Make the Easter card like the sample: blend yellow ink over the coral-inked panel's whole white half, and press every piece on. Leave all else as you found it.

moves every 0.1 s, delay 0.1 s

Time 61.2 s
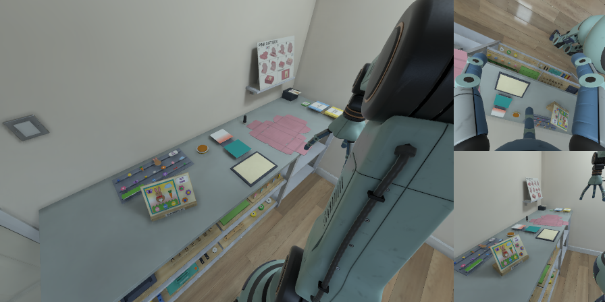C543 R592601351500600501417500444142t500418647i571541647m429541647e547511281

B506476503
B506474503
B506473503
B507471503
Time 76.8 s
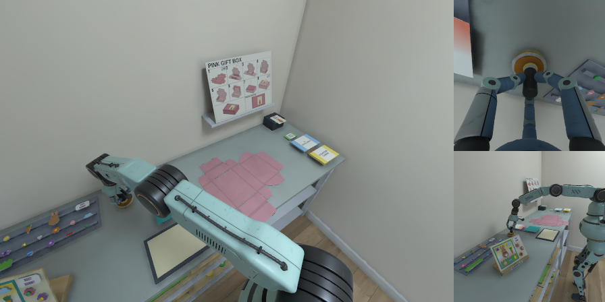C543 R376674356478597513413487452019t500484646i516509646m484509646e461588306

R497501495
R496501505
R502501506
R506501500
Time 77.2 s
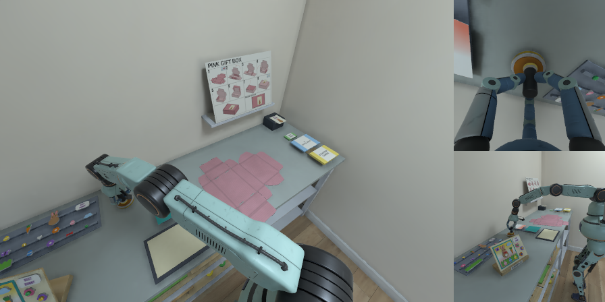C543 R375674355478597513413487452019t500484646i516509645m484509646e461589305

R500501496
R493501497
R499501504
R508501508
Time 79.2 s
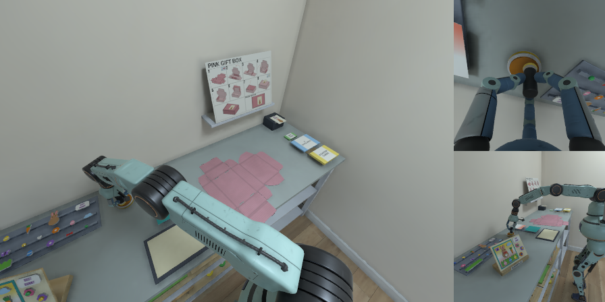C543 R374674352479597513413488452019t500484646i516509645m484509646e460588304

hold
R500497500
R501492500
R506485503
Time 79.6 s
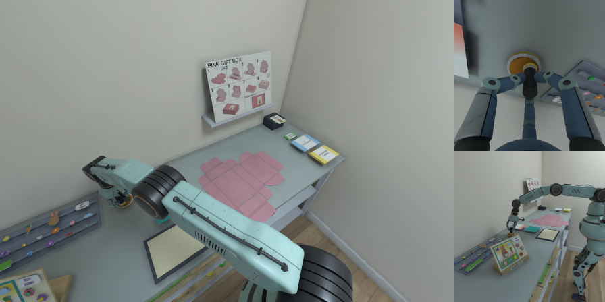C543 R374673352479597513413487452019t500484646i516509645m484509646e461587304

R514481508500502501500
R526485520501505502500
R537492532501507502500
R542495539501507502500
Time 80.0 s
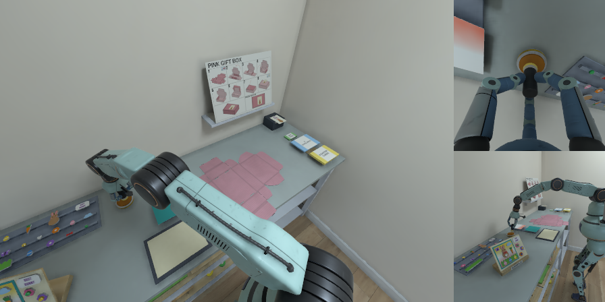C543 R382667358477596515411486456019t500484646i516509645m484509646e467573308

R543496541501508502500
R542497539501508502500
R540497536501507502500
R532497529501506501500
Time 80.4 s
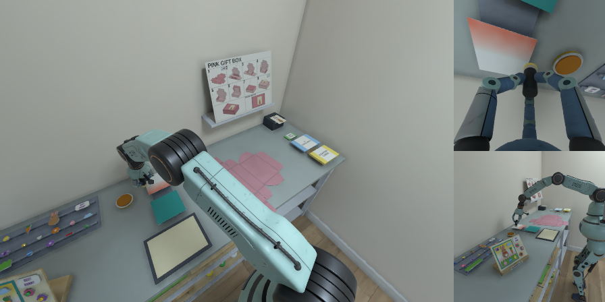C543 R401665376476595519407483466019t500484646i516509645m484509646e477565315

R523498521501504501500
R511499511
hold
hold
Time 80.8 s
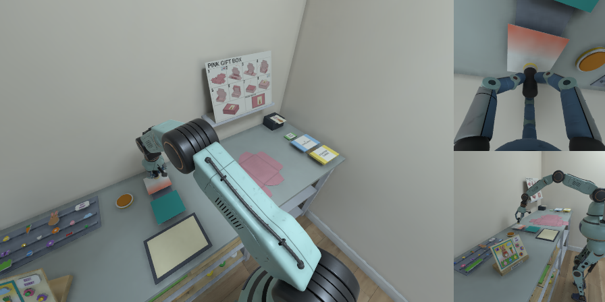C543 R409664384475594522406482471019t500484646i516509645m484509646e480563318

hold
R500500500
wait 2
R498505501
R495510501
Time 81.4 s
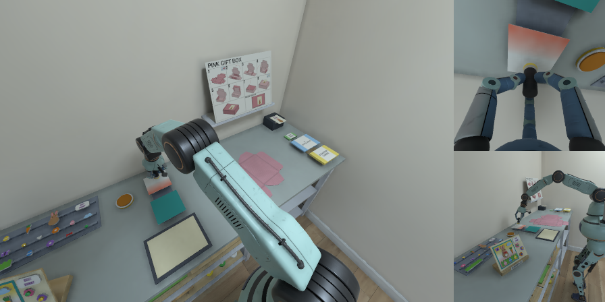C543 R409665384475594522406482470019t500484646i516509645m484509646e480564318

R494513501
R494512502501500501500t500519490i475486484m524486484
R495512502
R495511501
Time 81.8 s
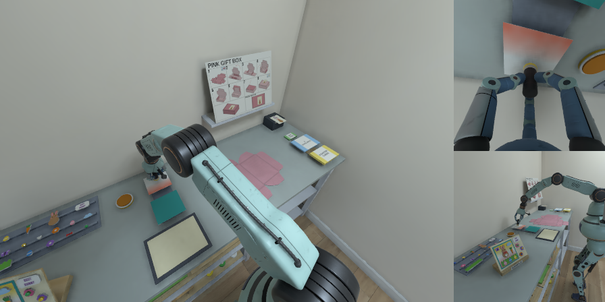C543 R407670385475594522406482470019t500484646i516509646m484509646e478569319

R496507500
hold
hold
R507503505
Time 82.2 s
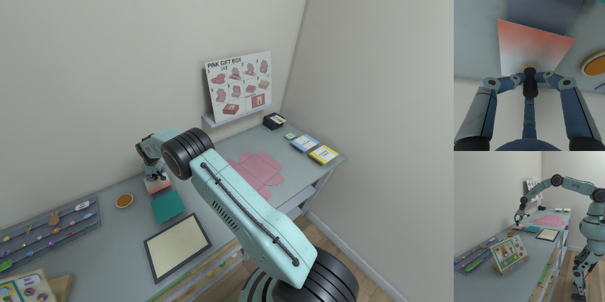C543 R405672385475594522406482470019t500484646i516509646m484509646e477571319

R516502511
R521502514
R521502515
R513502517
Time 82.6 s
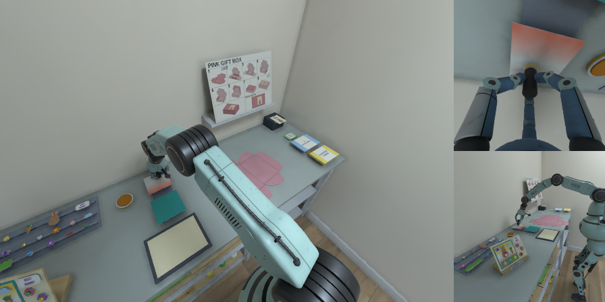C543 R412672389474594522406481470019t500484646i515510646m484509646e481569322

R504502520
R494502521
R488502519
R483502508
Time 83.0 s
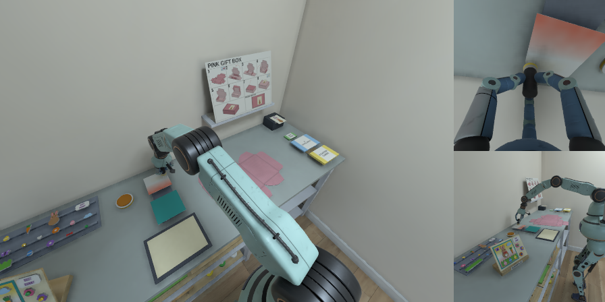C543 R412672397475594522406482470019t500484646i515509646m484509646e481577326

R479502495
R478502488
R478502485
R478502486i476485484m525487484
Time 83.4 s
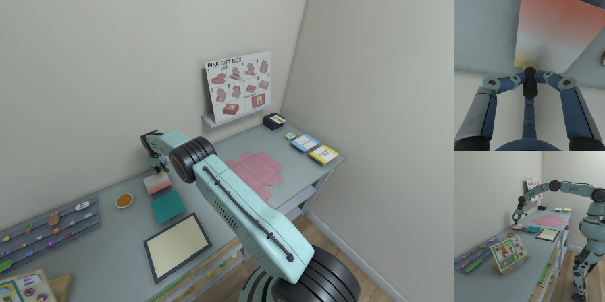C543 R404672395475594522406482470019t500484646i516509646m484509646e476583323

R478502486
R478502486
R479502485
R486502484
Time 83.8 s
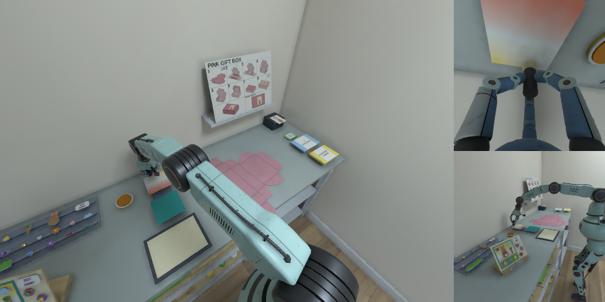C543 R394672389475594523406482470019t500484646i516509646m485509646e472588320

R494502485
R507502496
R517502507
R522502513
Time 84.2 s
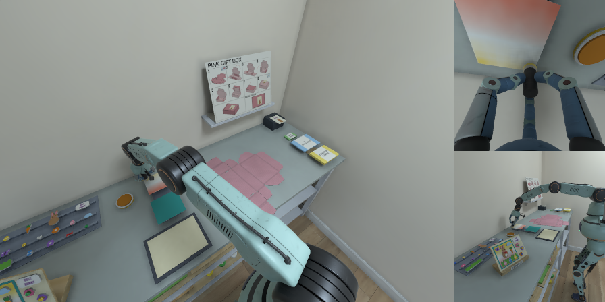C543 R394671386474594523406482470019t500484646i516509646m485509646e473582319

R523502514
R523502514
R523502515
R523502515
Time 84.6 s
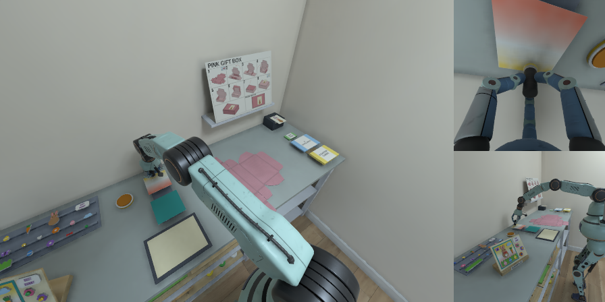C543 R404671393474594522406481470019t500484646i516509646m485509646e477578323

R523502514
R521502506
R518502497
R504502489
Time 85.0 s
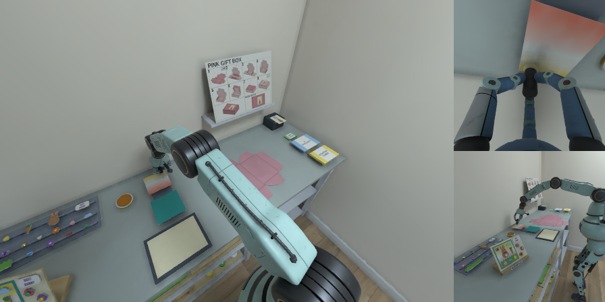C543 R413672395474594523406481470019t500484646i516509646m485509646e481573324

R489502486
R481502484
R478502484500500500500i474486483m524486484
R478502486
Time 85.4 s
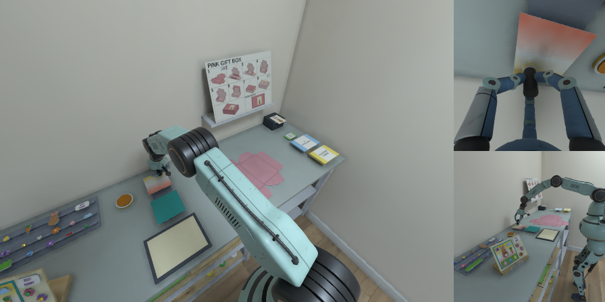C543 R407671390474594523406482470019t500484646i516509646m485510646e478573321

R478502486
R478502485
R480502485
R485502484
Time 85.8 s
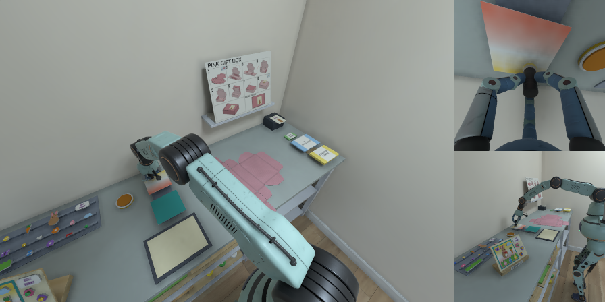C543 R398671384474594523406482470019t500484646i516509646m485509646e473576317

R493502485
R506502494
R516502505
R521502512
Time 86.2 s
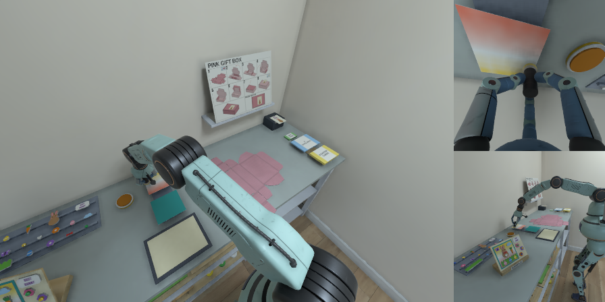C543 R397671380474594523406481470019t500484646i516509646m484509646e474573317

R520502513
R512502508
R505502502
hold
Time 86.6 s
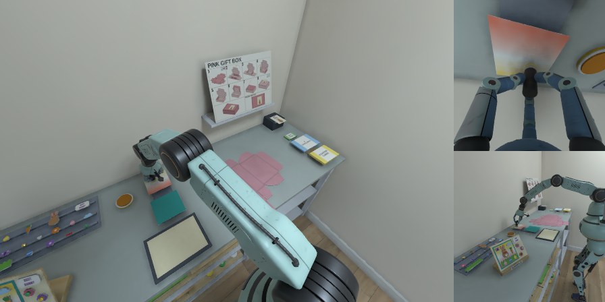C543 R403671384474594523406481470019t500484646i516509646m484509646e476571318

hold
R495502493
R488502486
R484502484
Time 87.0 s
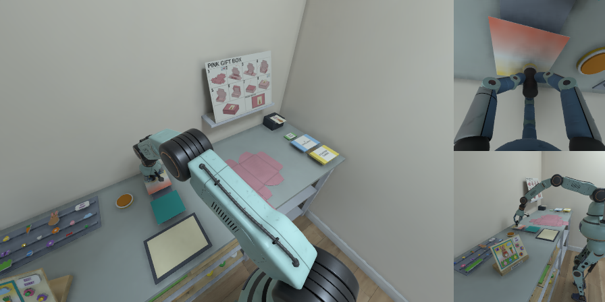C543 R402671382474594523406481470019t500484646i516509646m485509646e475571317

R482502487
R482502499
R483502511
R485502518
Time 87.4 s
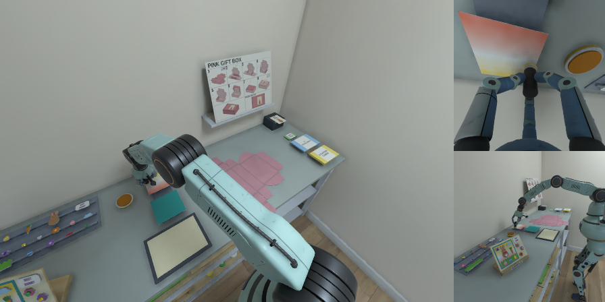C543 R395672379474594523406482470019t500484646i516509646m485509646e471577316

R488502520
R499502515
R510502508
R515502496
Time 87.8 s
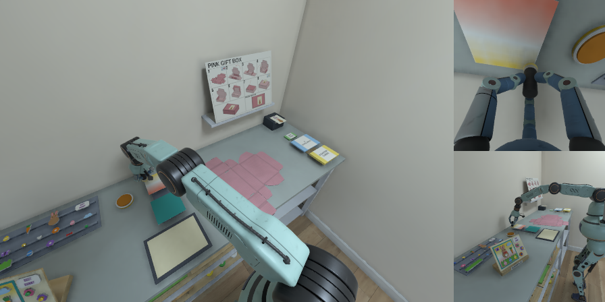C543 R392671386474594522406481470019t500484646i516509646m484509646e472584318

R515502486
R516502482
R516502485
R511502499
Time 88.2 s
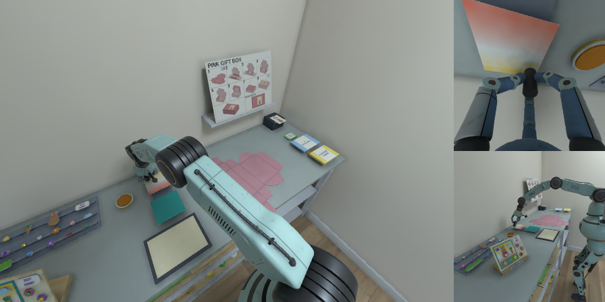C543 R398671381474594523406481470019t500484646i516509646m484509646e474572316

R504502513
R496502520
R491502521
R495502520
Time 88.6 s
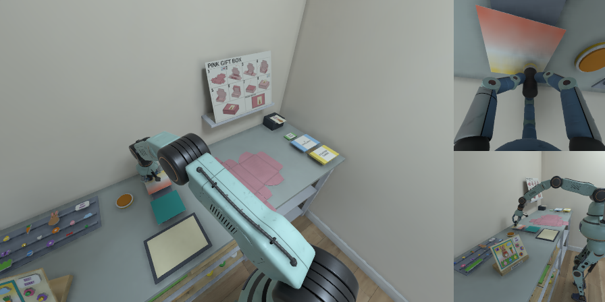C543 R399671386474594523406481470019t500484646i516509646m484509646e474579319

R502502517
R509502504
R514502490
R515502482
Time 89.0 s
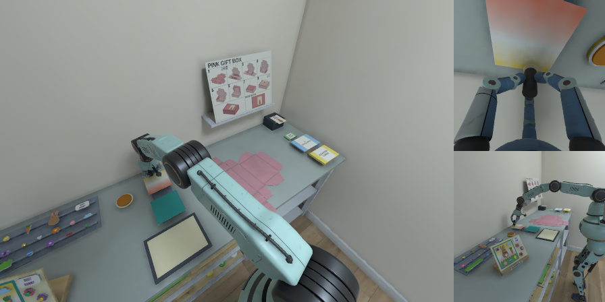C543 R400671389474594523406481470019t500484646i515510646m484509646e476577320

R515502481t501519490i476484483m525487484
R515502492
R513502504
R503502514
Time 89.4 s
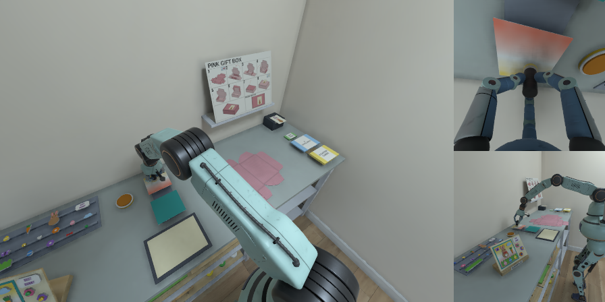C543 R406671385474594523406481470019t500484646i516509646m484509646e478569320

R492502519
R490502521
R493502520
R503502511
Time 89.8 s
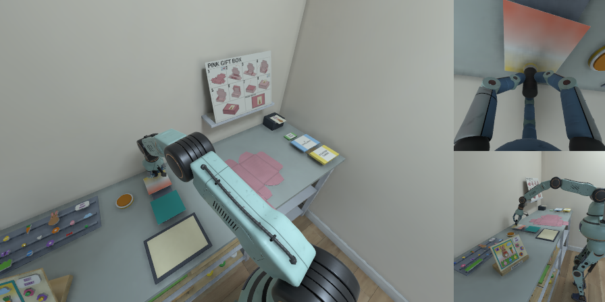C543 R404671392474594522406481470019t500484646i516509645m485509646e477580323

R513502499
R516502489
R516502483
R516502486
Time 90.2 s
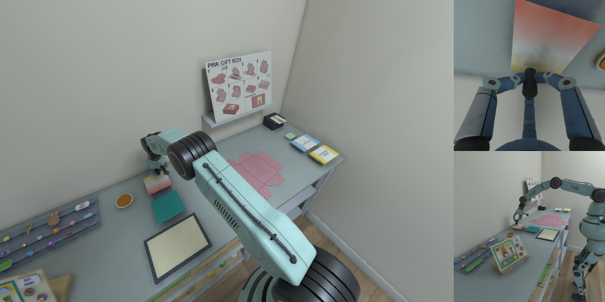C543 R409671390474594523406481470019t500484646i516509646m485509645e479571322

R516502493
R508502505
R498502516
R491502521
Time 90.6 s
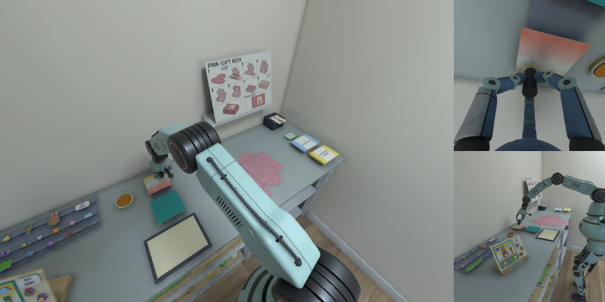C543 R413672391474594523406481470019t500484646i516509645m485509645e481570323

R489502521
R498502516
R508502509
R513502498
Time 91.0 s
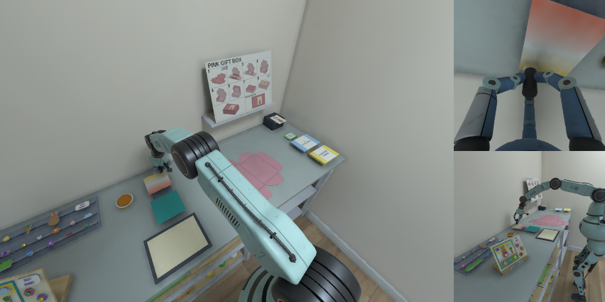C543 R411672398474594522406481470019t500484646i516509645m485509645e481577325

R515502487
R515501480t501520489i475486483m524487485
R513501480
R507501489
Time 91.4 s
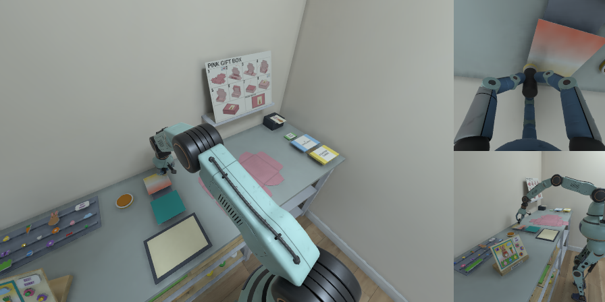C543 R417672391474594523406481470019t500484646i516509646m485509645e483566323

hold
hold
R501498499
R502495500
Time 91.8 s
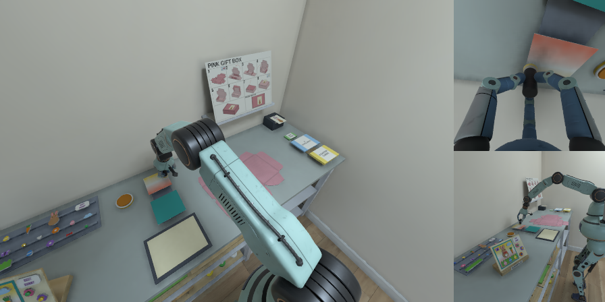C543 R418671390474594523406481470019t500484646i516509646m485509645e484565322

R508492506499502499500
R517492514498504498500
R529495525496507498500
R538498534495510497500
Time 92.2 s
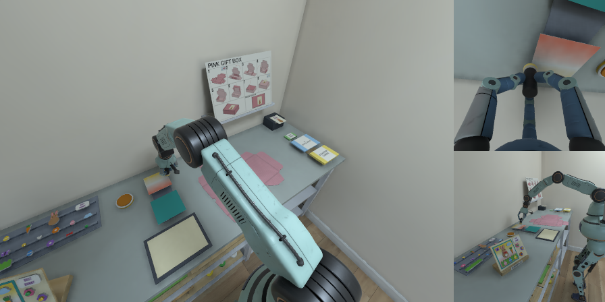C543 R423669395477595522405482475019t500484646i516509646m485509645e487565325

R543500538495511496500
R544501539496512496500
R544500540496512495500
R543501539496512495500
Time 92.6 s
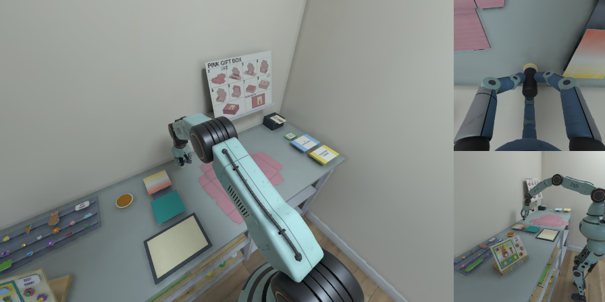C543 R442669411485597518401486493019t500484646i516509646m485509645e495573334

R537507534497510496500
R528513528498508497500
R515517517
R504517507
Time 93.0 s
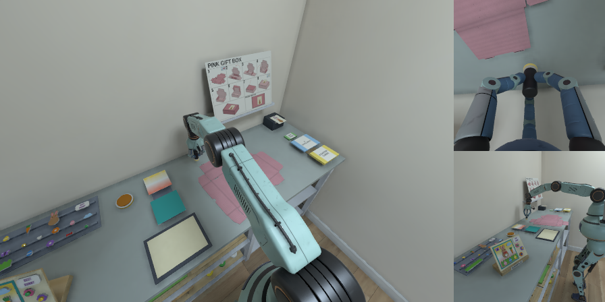C543 R458672425493599514401492507019t500484646i516509646m485509645e500589341

R499515502
R499513500
R500507500
R500502500
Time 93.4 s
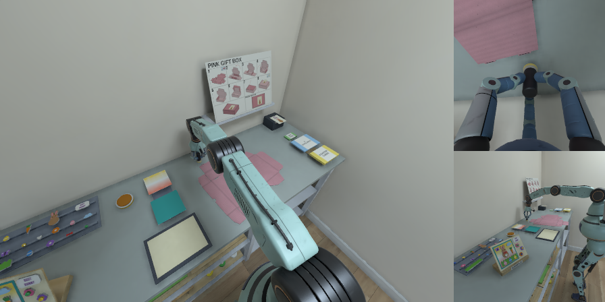C543 R458678426493599515401492507019t500484646i516509646m485509645e499594341

hold
hold
Rt501510495i486492493m512493494
Rt500500501i499500500m501500500
R500500500t500498500i502501500m498501500
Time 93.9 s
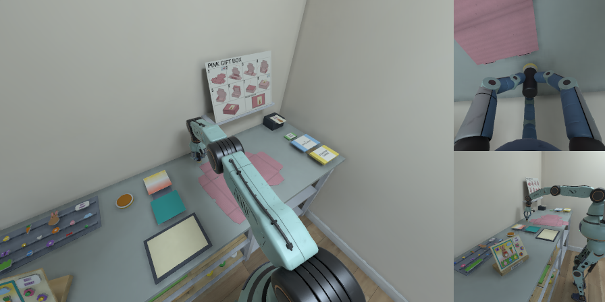C543 R458678426493599515401492507020t500484646i516509646m484509646e499594341

Rt500496500i503502500m497502500
Rt500488499i509505500m491505500
Rt500487500i510506500m489506500
Rt500491500i506504500m492504500
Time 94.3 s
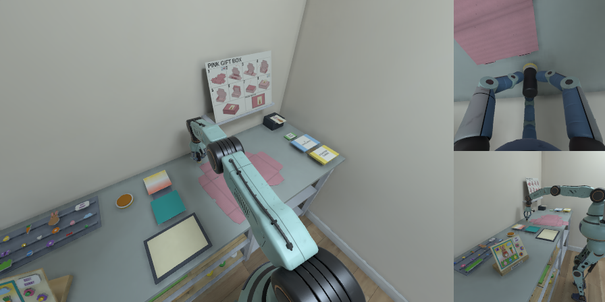C543 R458678426493599515401492507034t500476646i522512646m479513646e499594341

Rt500497500m498501500
hold
hold
R500498500
R500494499
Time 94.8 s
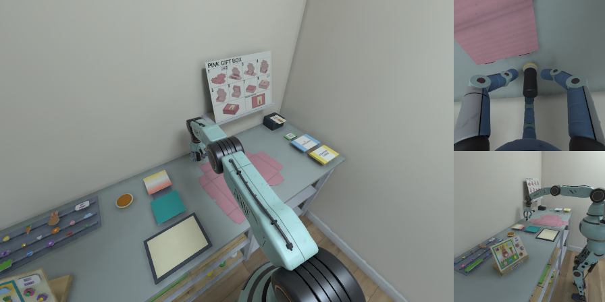C543 R458678426493599515401492507044t500470646i526515646m474515646e499594341

R501489498
R501484497
R502481497
R501478497
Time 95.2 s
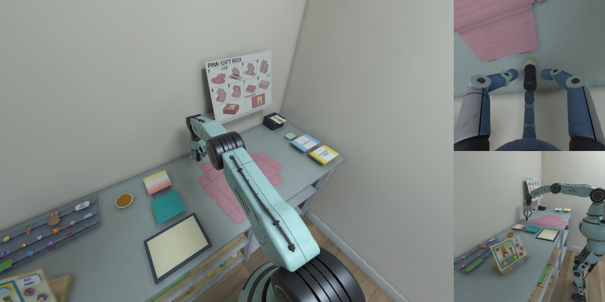C543 R458672425493599515401492507044t500470646i526515646m474515646e500586340

R501480495499503501500
R500484490497509503500
R500489483493518507500
R498495474489529511500
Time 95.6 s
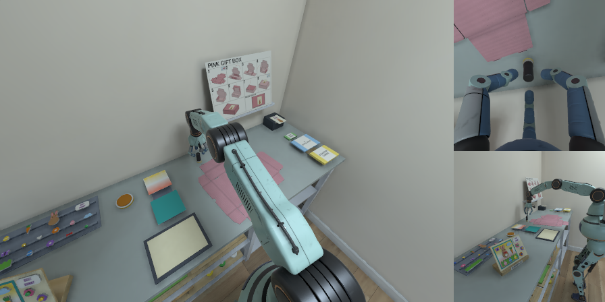C543 R458665420489599511403487522044t500470646i526515646m474515646e501576338

R498499468485537513500
R498500466482540513500
R497500466480539511500
R497501466478538510500
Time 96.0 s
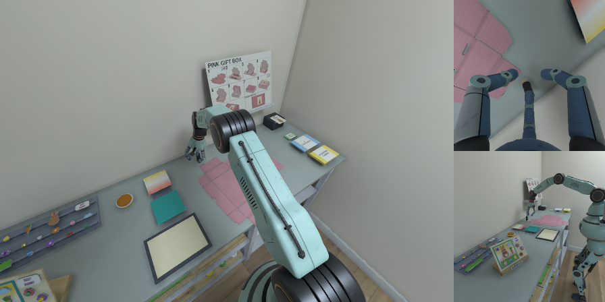C543 R456664403471596495441486580044t500470646i526515646m474515646e505565336

R497501466476538508500
R497500466474538507500
R496500465472537505500
R496501466471535503500
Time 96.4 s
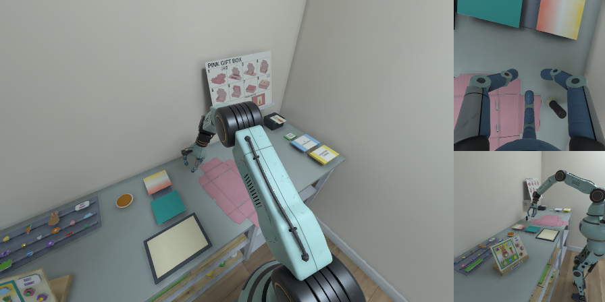C543 R454664389457588482488515598044t500470646i526515646m474515646e508559335

R497501466470534502500
R497501465468534500500
R497502466466532498500
R497505468465530497500
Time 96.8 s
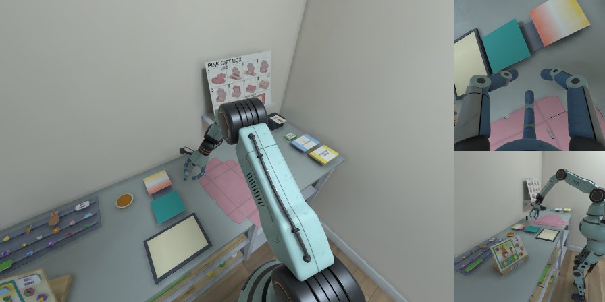C543 R452664374443576468535558574044t500470646i526515646m474515646e510558335

R497512471469525497500
R497521473476518497500
R497527478485511498500
R498528486494504499500
